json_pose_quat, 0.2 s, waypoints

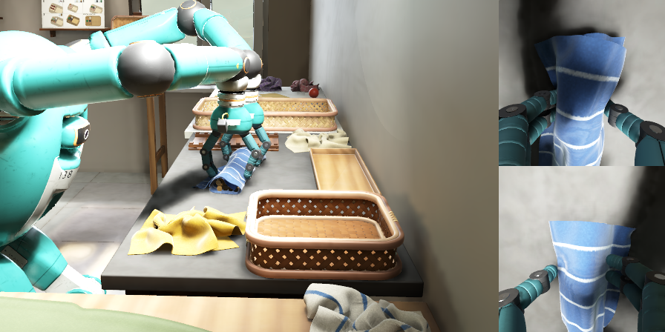R 516 -63 35, -2 0 -100, -99 13 3, 60, tips 0 -39 146, 12 38 147, -12 38 147. L 540 89 18, -2 0 -100, 99 -14 -2, 41, tips 0 31 145, 12 -27 146, -12 -27 146. Base. Camera 609 -1269 391, -4 96 -27, 100 4 0
{"right": {"position": [0.516, -0.063, 0.035], "rotation": [0.009, 0.660, -0.751, -0.009], "gripper": 0.060, "thumb": [0.000, -0.039, 0.146], "index": [0.012, 0.038, 0.147], "middle": [-0.012, 0.038, 0.147]}, "left": {"position": [0.540, 0.089, 0.018], "rotation": [0.005, -0.753, -0.658, 0.008], "gripper": 0.041, "thumb": [0.000, 0.031, 0.145], "index": [0.012, -0.027, 0.146], "middle": [-0.012, -0.027, 0.146]}, "base": [0.000, 0.000, 0.000]}

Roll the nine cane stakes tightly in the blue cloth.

{"right": {"position": [0.517, -0.063, 0.029], "rotation": [0.008, 0.660, -0.751, -0.003], "gripper": 0.051, "thumb": [0.000, -0.031, 0.145], "index": [0.012, 0.032, 0.146], "middle": [-0.012, 0.032, 0.146]}, "left": {"position": [0.540, 0.090, 0.015], "gripper": 0.026, "thumb": [0.000, 0.013, 0.141], "index": [0.012, -0.014, 0.143], "middle": [-0.012, -0.015, 0.144]}}
